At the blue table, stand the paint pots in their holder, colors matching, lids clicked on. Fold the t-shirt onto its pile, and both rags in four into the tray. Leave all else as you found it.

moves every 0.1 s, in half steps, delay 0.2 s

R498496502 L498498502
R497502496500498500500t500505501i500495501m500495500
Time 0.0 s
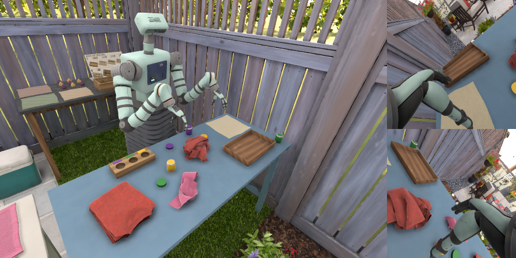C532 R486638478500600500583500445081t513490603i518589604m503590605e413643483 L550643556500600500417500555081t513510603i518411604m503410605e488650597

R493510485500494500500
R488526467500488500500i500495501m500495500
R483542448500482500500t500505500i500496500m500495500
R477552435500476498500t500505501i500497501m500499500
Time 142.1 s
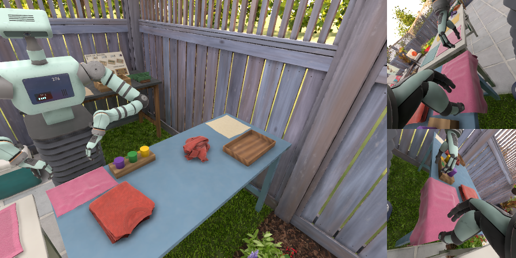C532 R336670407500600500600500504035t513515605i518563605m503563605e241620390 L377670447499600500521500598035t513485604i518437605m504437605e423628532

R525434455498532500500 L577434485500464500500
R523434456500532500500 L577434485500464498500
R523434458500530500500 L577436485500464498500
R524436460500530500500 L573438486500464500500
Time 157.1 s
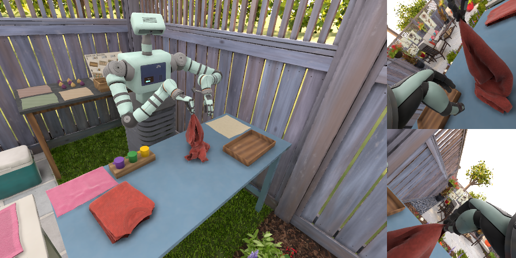C532 R504618483540585465563447444000t512533605i518541605m503540606e416637484 L529640521500600500462500592035t513485604i518437605m504437605e548607611

R493410485490498489500e521466478
R493410485492498489500e523464478
R493412485492498487500
R493412483490498488500
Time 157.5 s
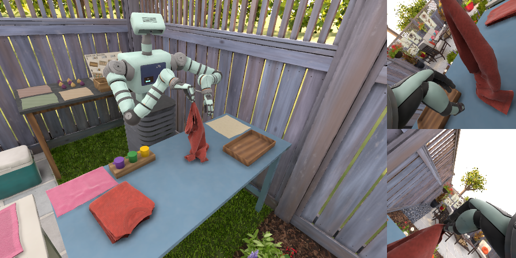C532 R503599479547579460560438448000t512533605i518541605m503540606e422630480 L528639521500600499462500592035t513485604i518437605m504437605e548607611

R493410483490498489500
R493412485490498489500e516452477
R493412485492498489500e512448474
R493410485492498489500e512448476
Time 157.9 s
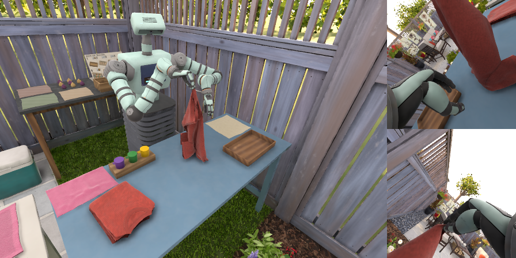C532 R503580475554572456555431454000t512533605i518540605m503540606e427621476 L528639521500600500462500592035t513485604i518437605m504437605e548607611

R493412485490498489500e510450478
R491412485490498489500e509448478
R491414485492496489500
R494420487492496489500
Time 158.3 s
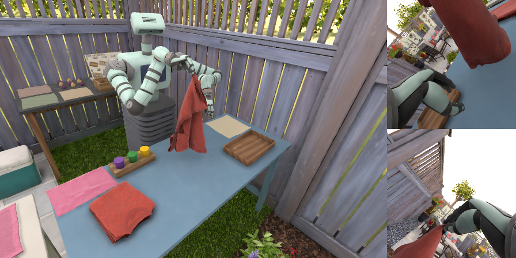C532 R502561472559565453551424459000t512533605i518540605m503540606e430610472 L528639521500600500462500592035t513485604i518437605m504437605e548607611

R494440491492498491500
R495462495
R495480497497500496500
hold
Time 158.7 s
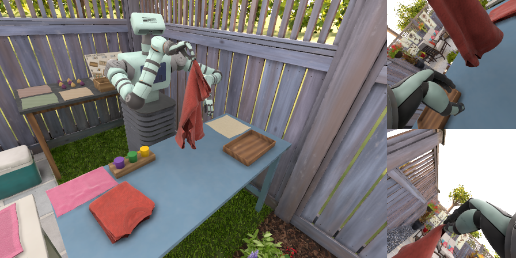C532 R502546469564559451547419464000t512533605i518540605m503540606e432600468 L528639521500600500462500592035t513485604i518437605m504437605e548607611

hold
hold
hold
R496496503
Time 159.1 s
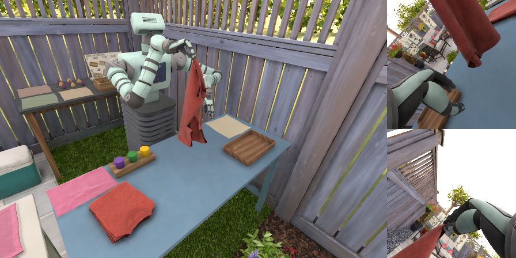C532 R502545468565558450546418465000t512533605i518540605m503540606e432598468 L528639521500600500462500592035t513485604i518437605m504437605e548607611

hold
hold
hold
hold
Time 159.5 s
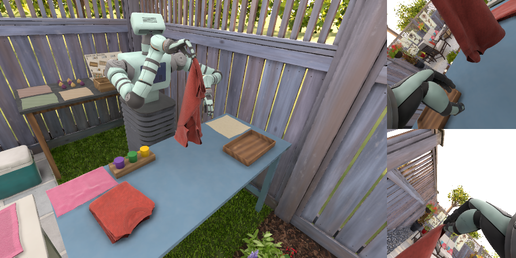C532 R502545469565558450546418465000t512533605i518540605m503540606e432598468 L528639521500600500462500592035t513485604i518437605m504437605e548607611

hold
hold
hold
hold
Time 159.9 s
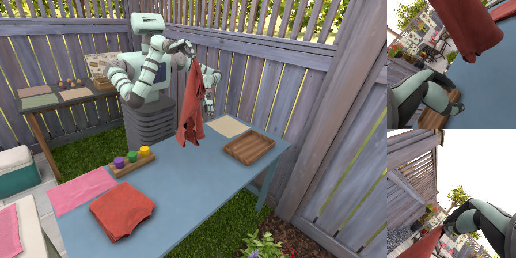C532 R502545469565558450546418465000t512533605i518540605m503540606e432598468 L528639521500600500462500592035t513485604i518437605m504437605e548607611

hold
hold
hold
hold
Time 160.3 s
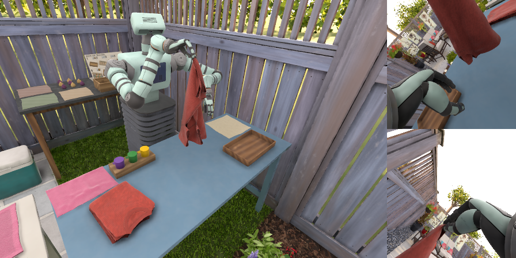C532 R502545469565558450546418465000t512533605i518540605m503540606e432598468 L528639521500600500462500592035t513485604i518437605m504437605e548607611

hold
hold
hold
hold
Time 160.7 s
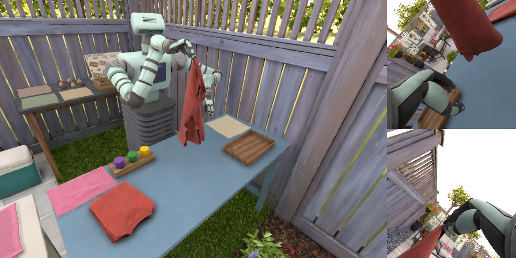C532 R502545469565558450546418465000t512533605i518540605m503540606e432598468 L528639521500600500462500592035t513485604i518437605m504437605e548607611

hold
hold
hold
hold
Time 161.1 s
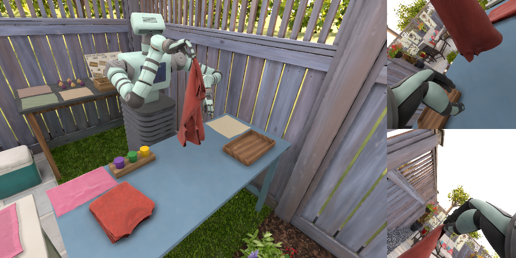C532 R502545469565558450546418465000t512533605i518540605m503540606e432598468 L528639521500600500462500592035t513485604i518437605m504437605e548607611

hold
hold
hold
hold
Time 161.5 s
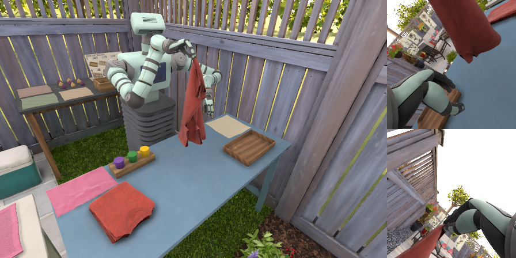C532 R502545469565558450546418465000t512533605i518540605m503540606e432598468 L528639521500600500462500592035t513485604i518437605m504437605e548607611

hold
hold
hold
hold
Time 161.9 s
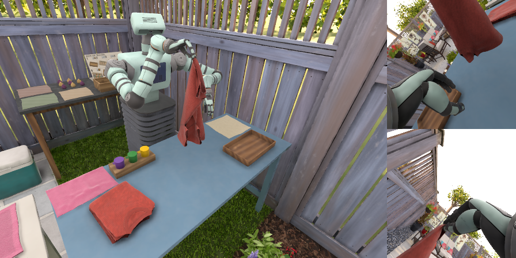C532 R502545469565558450546418465000t512533605i518540605m503540606e432598468 L528639521500600500462500592035t513485604i518437605m504437605e548607611

hold
hold
hold
hold
hold
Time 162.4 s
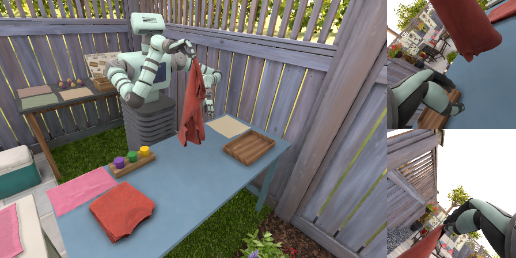C532 R502545469565558450546418465000t512533605i518540605m503540606e432598468 L528639521500600500462500592035t513485604i518437605m504437605e548607611

hold
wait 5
Re479482481
R496496503e448448454
Re428420445
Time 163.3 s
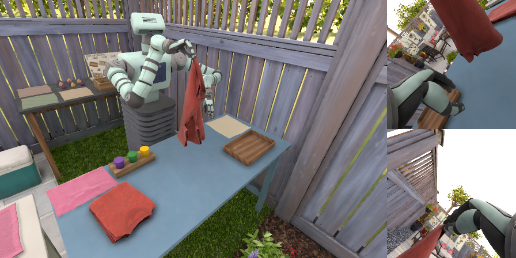C532 R502545469565558450546418465000t512533605i518540605m503540606e432598468 L528639521500600500462500592035t513485604i518437605m504437605e548607611

Re423406452
Re423400464
R496498503e430400479
Re434394493
